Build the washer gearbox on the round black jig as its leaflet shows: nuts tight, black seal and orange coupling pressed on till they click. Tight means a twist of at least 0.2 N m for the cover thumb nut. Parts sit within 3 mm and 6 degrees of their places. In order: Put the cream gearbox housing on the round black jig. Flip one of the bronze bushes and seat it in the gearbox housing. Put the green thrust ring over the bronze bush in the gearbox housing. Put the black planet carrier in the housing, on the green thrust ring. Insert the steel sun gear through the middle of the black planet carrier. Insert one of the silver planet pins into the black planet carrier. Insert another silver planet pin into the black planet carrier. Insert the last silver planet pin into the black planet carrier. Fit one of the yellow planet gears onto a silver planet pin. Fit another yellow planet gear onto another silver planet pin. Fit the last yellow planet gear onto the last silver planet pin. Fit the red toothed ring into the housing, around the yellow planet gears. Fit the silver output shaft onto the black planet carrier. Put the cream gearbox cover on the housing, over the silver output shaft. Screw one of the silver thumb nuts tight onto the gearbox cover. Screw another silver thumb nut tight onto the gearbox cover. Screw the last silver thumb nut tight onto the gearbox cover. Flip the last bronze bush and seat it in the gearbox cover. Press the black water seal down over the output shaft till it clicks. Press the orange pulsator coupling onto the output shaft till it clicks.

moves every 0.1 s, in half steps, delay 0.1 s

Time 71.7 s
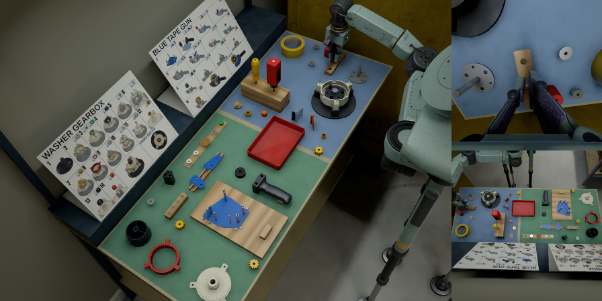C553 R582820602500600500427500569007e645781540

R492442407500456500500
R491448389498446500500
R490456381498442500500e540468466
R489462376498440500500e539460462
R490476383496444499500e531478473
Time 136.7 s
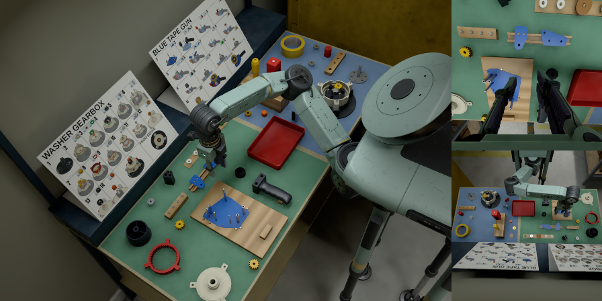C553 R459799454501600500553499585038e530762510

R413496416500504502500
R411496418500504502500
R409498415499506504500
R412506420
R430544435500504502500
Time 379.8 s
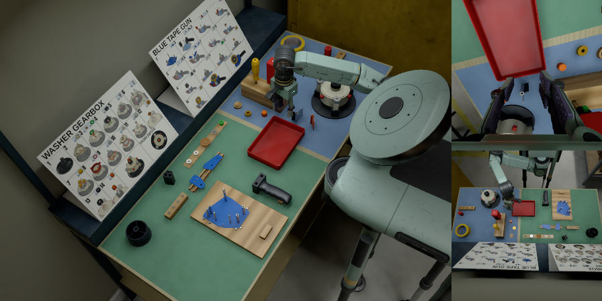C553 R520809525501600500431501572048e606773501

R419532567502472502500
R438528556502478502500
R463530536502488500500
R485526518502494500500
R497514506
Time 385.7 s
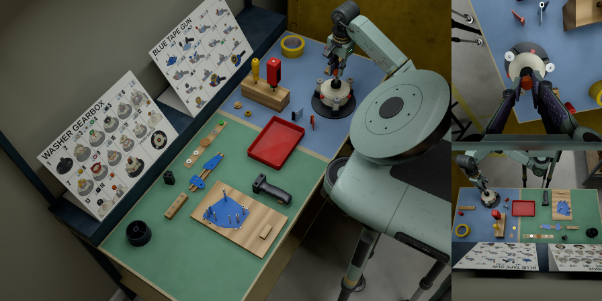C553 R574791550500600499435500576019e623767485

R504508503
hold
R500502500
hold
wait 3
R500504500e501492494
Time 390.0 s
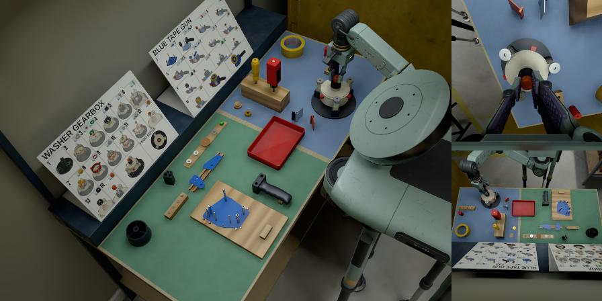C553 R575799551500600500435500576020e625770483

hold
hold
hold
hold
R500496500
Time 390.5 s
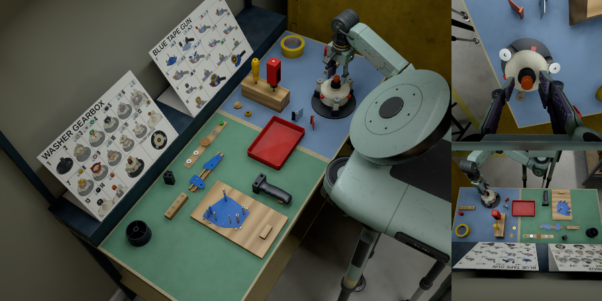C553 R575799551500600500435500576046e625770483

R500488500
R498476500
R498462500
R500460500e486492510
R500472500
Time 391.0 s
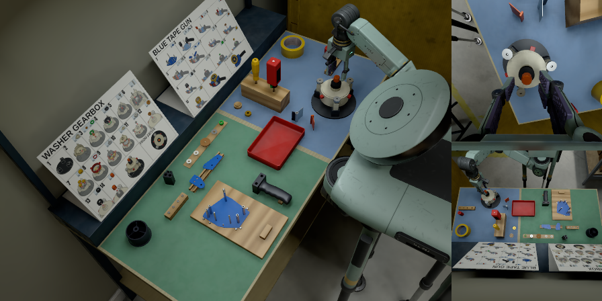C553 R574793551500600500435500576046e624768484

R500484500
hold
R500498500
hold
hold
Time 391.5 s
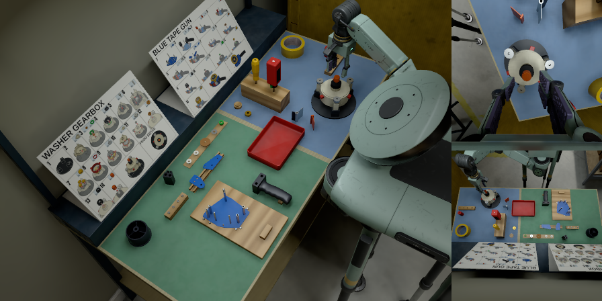C553 R574789551500600500435500576046e622767485

hold
hold
hold
hold
hold
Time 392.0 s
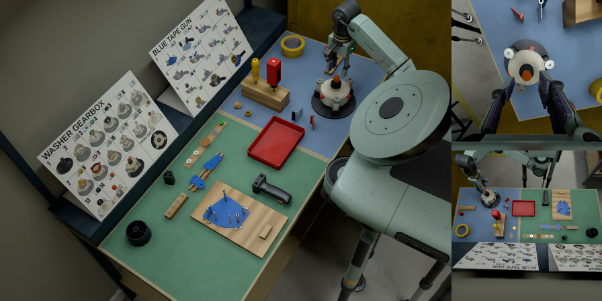C553 R574789551500600500435500576046e622767485

done
